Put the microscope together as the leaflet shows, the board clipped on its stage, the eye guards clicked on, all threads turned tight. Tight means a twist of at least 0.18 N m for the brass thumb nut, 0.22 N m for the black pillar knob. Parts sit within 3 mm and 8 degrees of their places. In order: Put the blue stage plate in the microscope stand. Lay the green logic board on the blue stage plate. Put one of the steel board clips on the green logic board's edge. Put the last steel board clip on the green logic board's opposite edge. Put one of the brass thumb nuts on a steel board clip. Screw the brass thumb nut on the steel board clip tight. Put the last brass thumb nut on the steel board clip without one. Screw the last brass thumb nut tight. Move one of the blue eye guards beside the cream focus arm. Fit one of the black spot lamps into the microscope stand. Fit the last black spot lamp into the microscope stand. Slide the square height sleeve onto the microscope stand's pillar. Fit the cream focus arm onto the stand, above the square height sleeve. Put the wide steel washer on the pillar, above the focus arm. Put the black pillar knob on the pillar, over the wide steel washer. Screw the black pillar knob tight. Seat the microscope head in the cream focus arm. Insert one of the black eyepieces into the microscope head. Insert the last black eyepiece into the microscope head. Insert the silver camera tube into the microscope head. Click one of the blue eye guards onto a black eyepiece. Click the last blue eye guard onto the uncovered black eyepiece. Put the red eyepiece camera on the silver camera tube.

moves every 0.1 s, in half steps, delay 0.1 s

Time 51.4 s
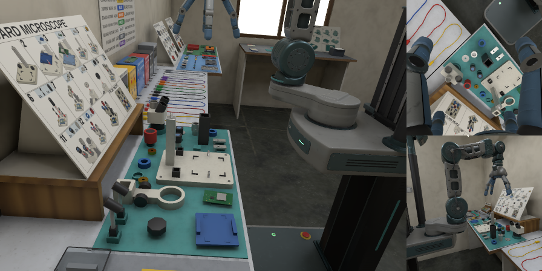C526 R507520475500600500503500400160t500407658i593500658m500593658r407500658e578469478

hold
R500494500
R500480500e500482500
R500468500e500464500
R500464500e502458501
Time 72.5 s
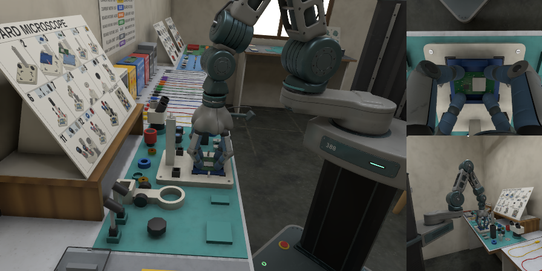C526 R514598414500600500428500430049t500466658i534500658m500534658r466500658e546468423

hold
R500508500
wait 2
Rt500506498i492500497m500492497r509500497
Rt500503499i496500498m500496498r504500498
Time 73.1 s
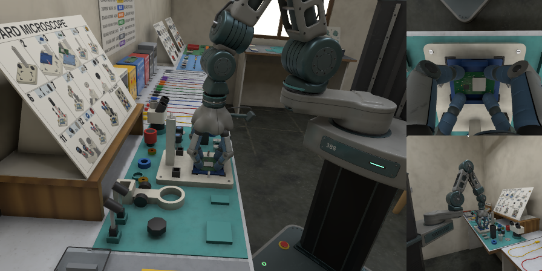C526 R514598414500600500428500430049t500465657i535500657m500534657r466500657e546469423

Rt500499500i501500500m500501500r499500500
Rt500497500i503500500m500503500r497500500
Rm500504500r496500500
Rt500497501i503500500r496500501
R500498500t500497501i504500500m500505500r495500501
R500486500t500496501m500505501
R500476500m500502501r498500501
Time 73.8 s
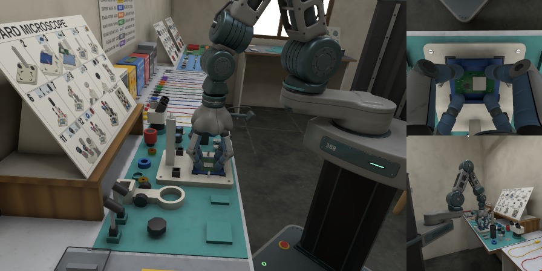C526 R514596414500600500428500430057t500462658i538500657m500538657r462500657e547468424

R502476501t500501500i499500500r501500500
R500484500m500499500
hold
Rm500499500
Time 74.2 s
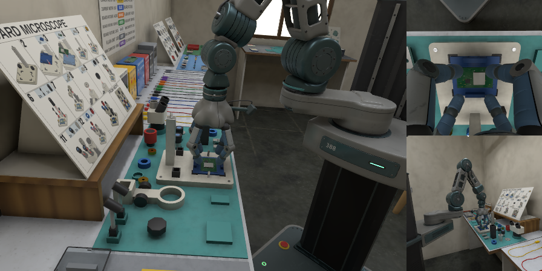C526 R514593414500600500428500430056t500463657i537500657m500538658r463500658e550467425

hold
hold
R501482505t500512500i489500500m500488500r512500500
R505462515
R512452542t500511500i489500500m500488500r512500500
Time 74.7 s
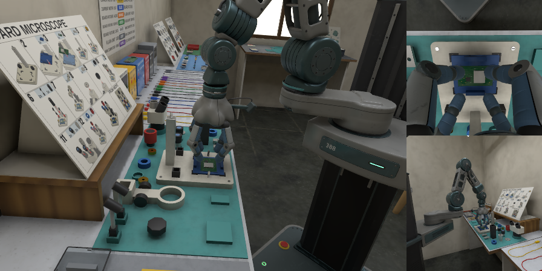C526 R514589416500600500428500430038t500472658i530500657m500530658r471500658e554465427

R517454566i495500500m500494500r505500500e562486557
R520458584t500501500i499500500m500498500r501500500e563490571
R523462592t500505498i493500498m500492497r508500497e561494575
R523466595t500501500i498500500m500499500r502500500e559496574
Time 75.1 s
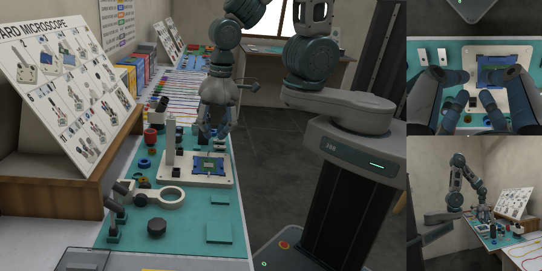C526 R518580432500600500428499430027t500477657i524500657m500523657r477500657e568463440

R523468595e555498569
R523474595t500498501r498500501e548498556
R524490590500498500500e533498543
R516532563e492504533
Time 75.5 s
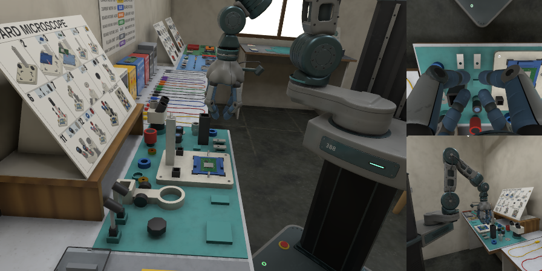C526 R524575452500600499429499430026t500477658i523500657m500523658r478500657e578462453

R507570532e451514525
R501582510e437522516
R502572501e446526510
R501552498e459522504
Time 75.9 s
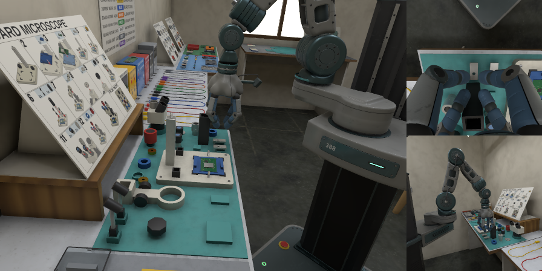C526 R525590456500600500429500430027t500477658i523500657m500523658r477500657e567466457

R498534499
R498518499
hold
hold
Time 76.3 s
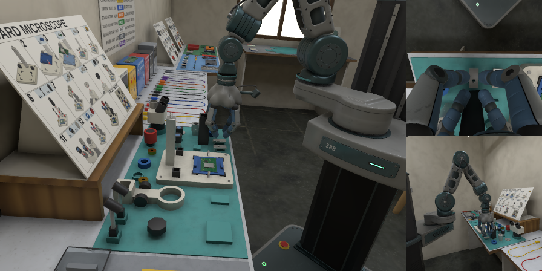C526 R525595456500600500429500430027t500477658i523500657m500523658r477500657e563468457

hold
R502512501
R502524501500502500500
R500526500
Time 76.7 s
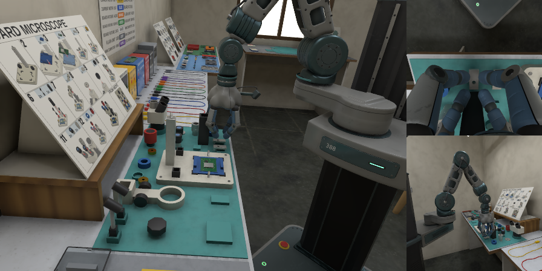C526 R525597457500600500428500430027t500477658i523500657m500523658r477500657e561470457

R500520500
R500512500
hold
R500500500
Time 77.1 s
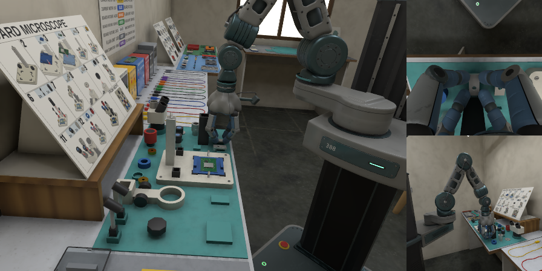C526 R525600457500600500428500430027t500477658i523500657m500523658r477500657e558471457

hold
Rt500505500i496500500m500495500r505500500
hold
Rt500506500i496500500m500494500r505500500
Rt500506499i496500500m500494499r505500500
Rt500506499i496500500m500494499r505500500
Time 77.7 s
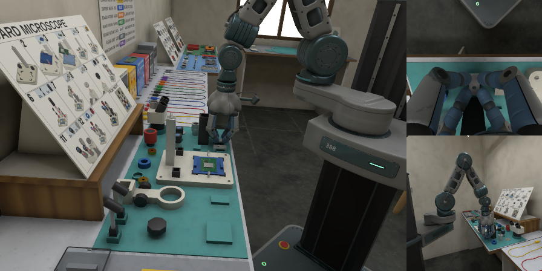C526 R525600457500600500428500430017t500482658i519500657m500519658r482500658e558471457

Rt500502499i499500500m500498499r501500499
Rt500504498i495500498m500493497r506500497
Rt500506496i492500495m500490495r509500495
R501500498i492500496
R501488498t500506497
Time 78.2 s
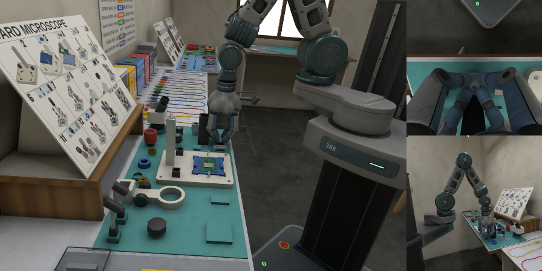C526 R525600457500600500428500430016t500483657i519500658m500518658r482500658e558471457

R498470496500506500500
R494454487500532500500
R490450473500560500500
R486458457500578500500
